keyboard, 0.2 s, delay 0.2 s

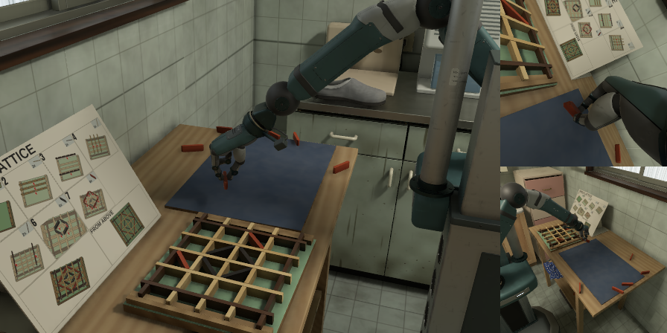R -53 574 1082, -9 98 19, -99 -7 -12, 0, tips 15 36 124, 16 54 125, 6 42 63. Base. Camera 662, 1 45 89, 100 -1 0

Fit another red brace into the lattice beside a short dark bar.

B -32 -2 6.2
